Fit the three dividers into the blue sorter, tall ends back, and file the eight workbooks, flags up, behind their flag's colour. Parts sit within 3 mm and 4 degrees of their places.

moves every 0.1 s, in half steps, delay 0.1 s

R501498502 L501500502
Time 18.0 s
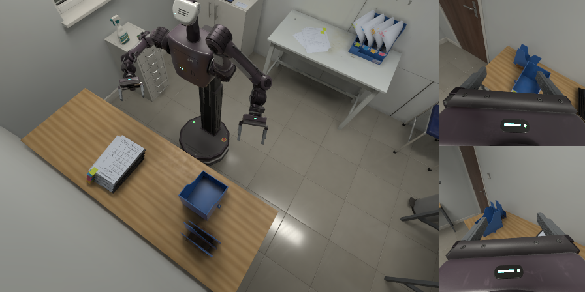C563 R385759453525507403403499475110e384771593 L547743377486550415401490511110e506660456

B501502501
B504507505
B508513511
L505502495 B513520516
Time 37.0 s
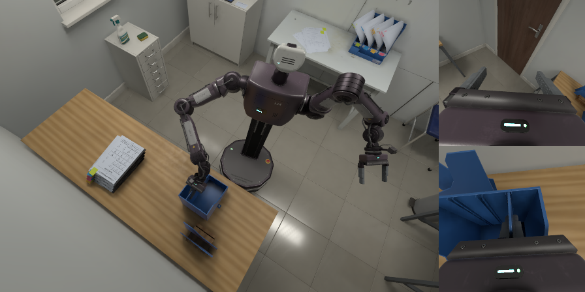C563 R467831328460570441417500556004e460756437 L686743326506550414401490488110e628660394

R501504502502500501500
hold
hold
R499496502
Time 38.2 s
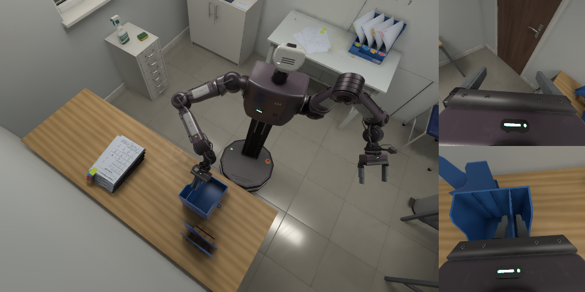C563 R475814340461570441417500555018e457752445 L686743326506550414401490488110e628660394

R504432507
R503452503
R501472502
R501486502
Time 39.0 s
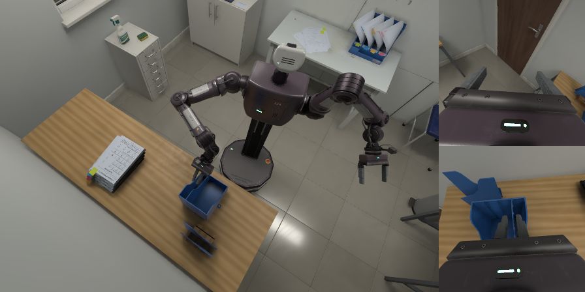C563 R477798343460571441417500556018e456749442 L686743326506550414401490488110e628660394

B509497515
B518495532
B528493547
B535492558
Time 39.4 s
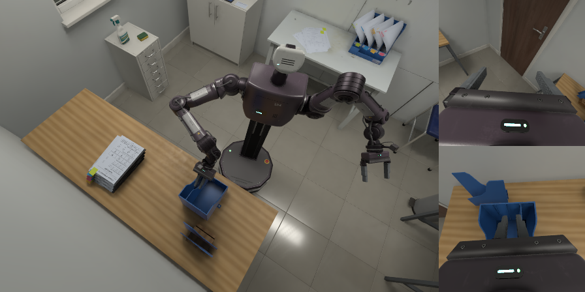C563 R482797332464570439413500550018e455749433 L691743330512550414402490481110e628660393

B539491565
B539490567
B538491565
B534492558
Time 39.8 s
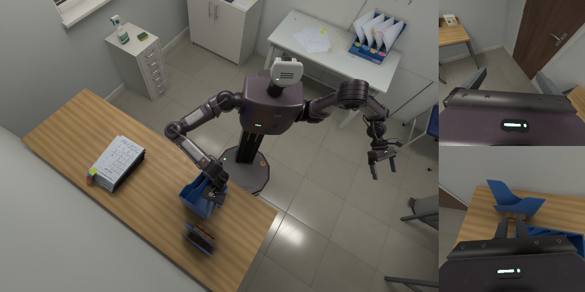C563 R499798298477571433405500532018e453749394 L705744336528550418408491462110e631660388

R502494509 B527494547
B518495533
B509497517
hold
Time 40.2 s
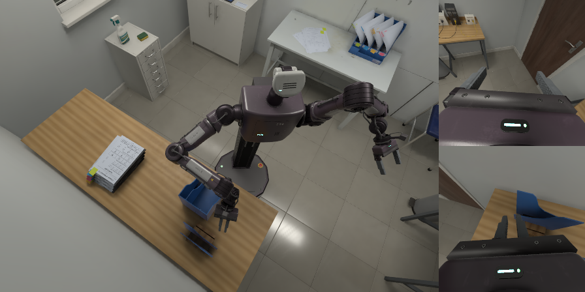C563 R515798279486571431402499520018e457749365 L714744344539550423414490451110e634660385

hold
hold
hold
hold
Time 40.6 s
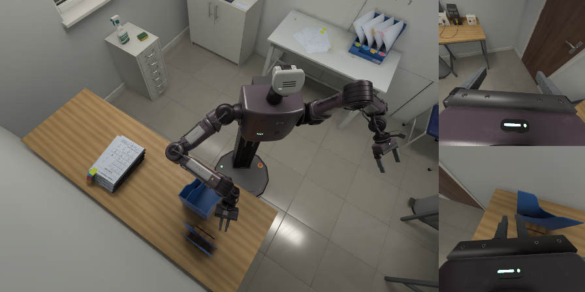C563 R515797280486570430402500519018e457749364 L714743346539550422414490451110e634660385

hold
hold
hold
R499498504
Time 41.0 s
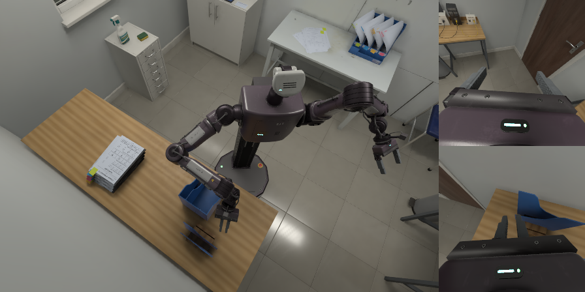C563 R515798279486571431402500519018e457749363 L714744344539550423414490451110e634660385

R493506494501492498500
R486516482499482498500
R473522470499472498500
R462524463499462498500 L498498501
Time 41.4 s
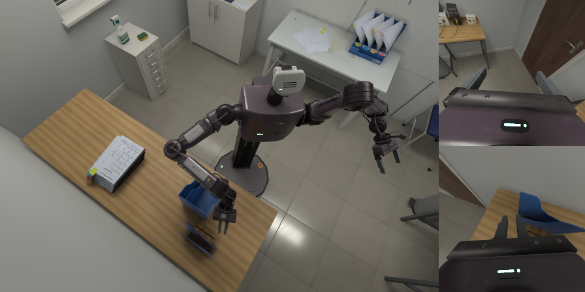C563 R513801277493571430401501511018e455748367 L714744345539550422414490451110e634660385

R454526461499454498500
R447524464497450497500
R448520470499448498500
R449518474498446499500
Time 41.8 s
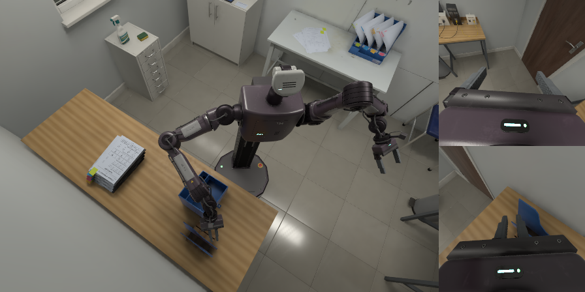C563 R503806268518570431403502477018e448745377 L714743345539550422414490451110e634660385

R447514480498448499500
R448512486500448500500
R453508492500450500500
R457506497500452500500
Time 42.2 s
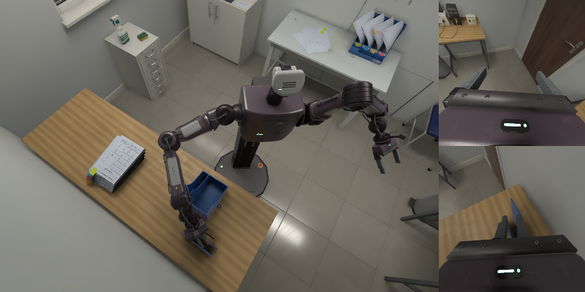C563 R491810264543570443419502441018e448744377 L714743345539550422414490451110e634660385

R464504503502458501500
R470498505502466501500
R478496505500476500500
R486496505500484500500
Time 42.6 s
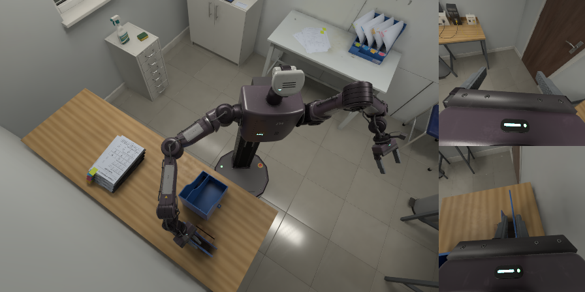C563 R483811264558570459440502420018e453743368 L713743344539550423414490451110e634660385

hold
hold
R501500504
hold
hold
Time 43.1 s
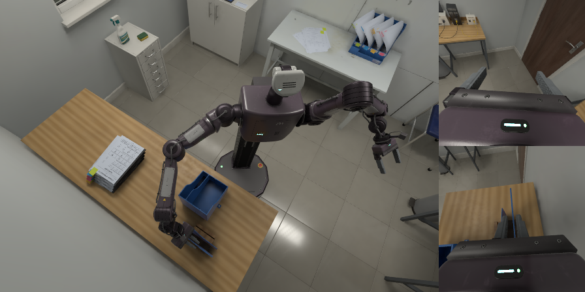C563 R482811264560570462444503417018e455742364 L714743345539550422414490451110e634660385

R501498502
hold
hold
R503496503
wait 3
R514512495500498500500
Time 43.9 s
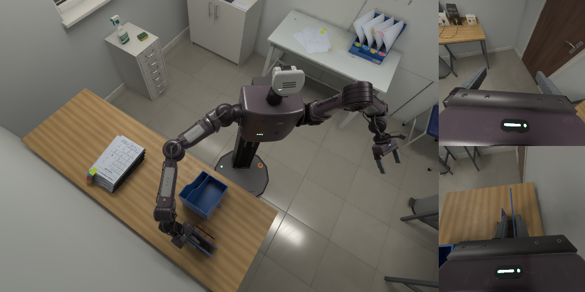C563 R482811264559571462444503417018e455742364 L714743345539550422414490451110e634660385

R526530486
R539546477502498501500
R546552473
R551554472
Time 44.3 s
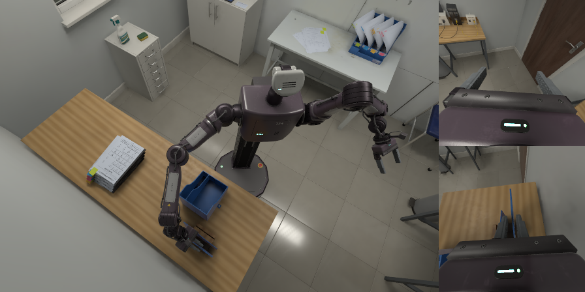C563 R488818260560571463445503417018e460744359 L713743345539550422414490451110e634660385

R545550477
R535538484
R523524490
R511510497
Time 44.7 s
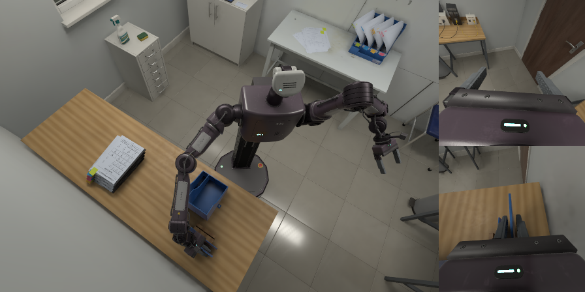C563 R497829254560571463445504417018e469750352 L714743344539550423414490451110e634660385

hold
R501498504
hold
R501498502500500500482
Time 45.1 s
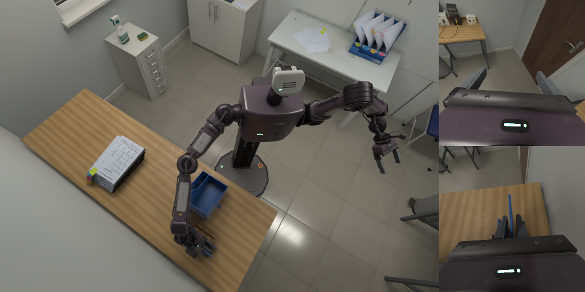C563 R498829254560571463445503417018e471751351 L714743345539550422414490451110e634660385

hold
hold
hold
hold
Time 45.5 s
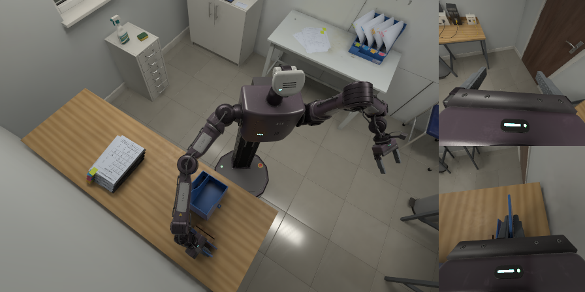C563 R497830254560571463445503417007e471751350 L714743344539550422414490451110e634660385

hold
R501494504
R501474504
R501450502
R499428502
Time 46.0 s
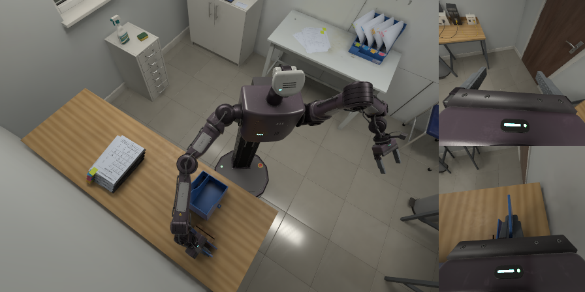C563 R498828254560571463445503417004e470750351 L714743344539550423414490451110e634660385

R499414502
R500390500
R500374500
R500368500
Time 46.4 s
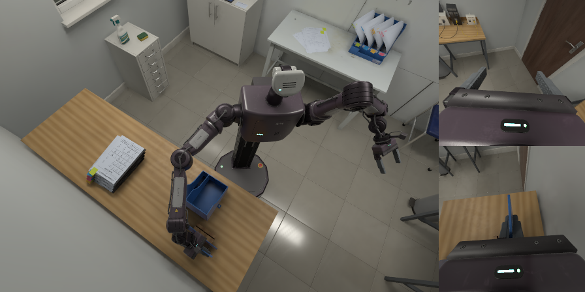C563 R497809253560571463445503417004e464742354 L714743345539550422414490451110e634660385

R500372500
R500386500
R500404500
R501432502
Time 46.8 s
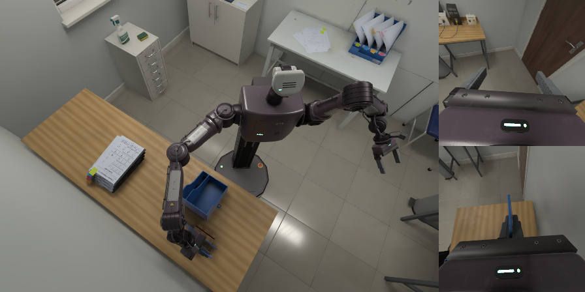C563 R497785252560571463445503417004e462730354 L714743345539550422414490451110e634660385

R501456502
R501478502
R501490502
hold
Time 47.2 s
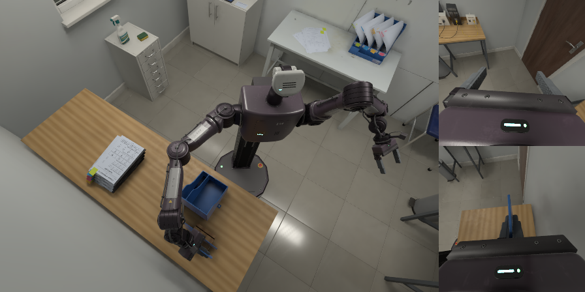C563 R497772252560571463445503417004e463725353 L714743345539550422414490451110e634660385

hold
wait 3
R500498506
hold
hold
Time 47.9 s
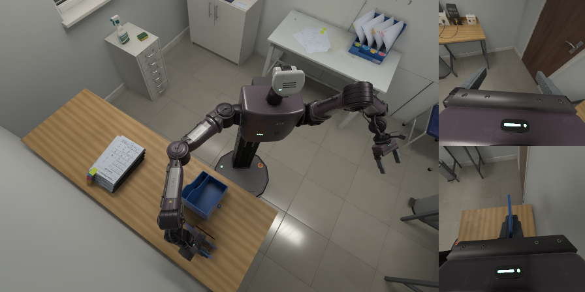C563 R496771252560571463445503417004e463725354 L714743344539550422414490451110e634660385

hold
B498501496
B491503484
B482506468
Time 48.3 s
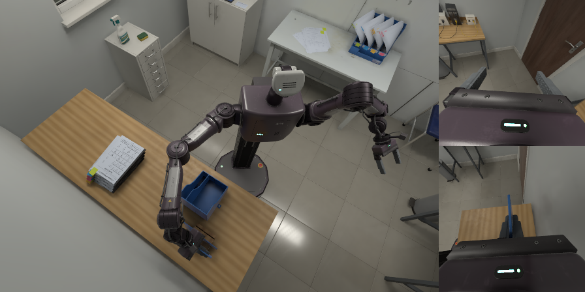C563 R495772253560571463444504417004e463725354 L713743343538550422413490451110e634660385

B473509453
B466512442
B462514435
B462515433
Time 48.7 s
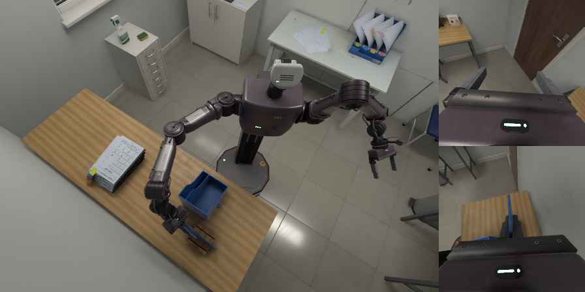C563 R477772275555571455434503425004e457725381 L704743337528550418408490463110e632660388

B463514434
B467513441
R505502495 B474510453
B482507467
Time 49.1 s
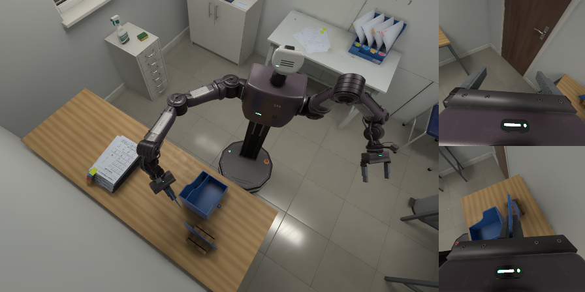C563 R453771317544571444419503441004e457725419 L689743328510550414402490483110e628660392

B491503482
hold
hold
hold
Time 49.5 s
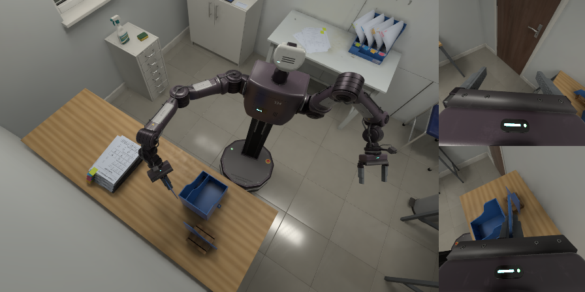C563 R449772325541571443417503445004e458725431 L685743326506550414401490488110e627660394

hold
hold
hold
hold
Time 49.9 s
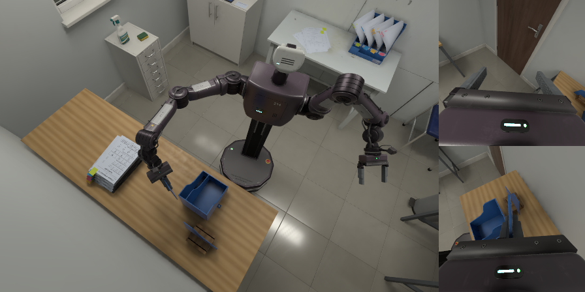C563 R449771325541571443417503445004e458725432 L685743326506550414401490488110e628660394

hold
hold
R504498501
R516496500500508500500
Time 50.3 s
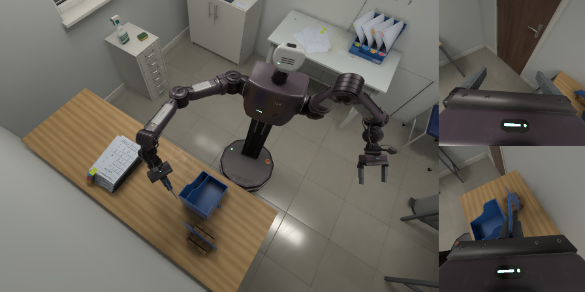C563 R449772325541571443417504445004e458725431 L685743326506550414401490488110e628660394

R531496500499518502500
R544496497499530502500
R553496493499538502500
R556498492499544502500
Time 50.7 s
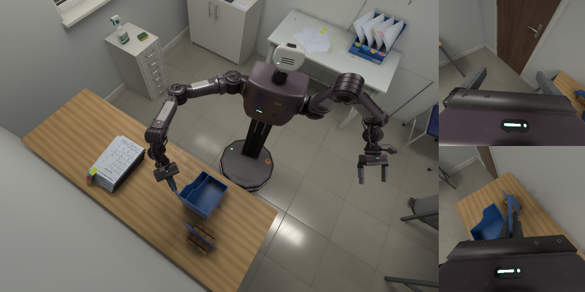C563 R456772324530571437409503460004e455729439 L685743326506550413401490488110e628660394

R556500492499548502500
R551502495500550500500
R547502496500550500500
R540502498499552502500
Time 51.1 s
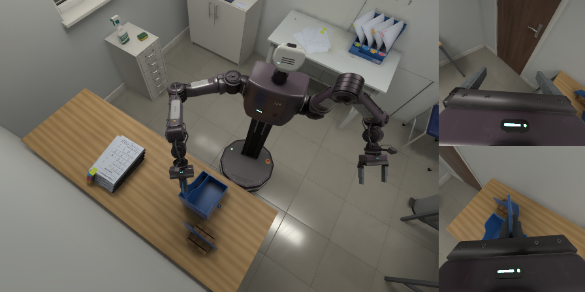C563 R467772322505571430400502495004e454733444 L685743326506550414401490488110e627660394

R535504501501552502500
R531504502501550502500
R527502501499548502500
R520502503499542502500
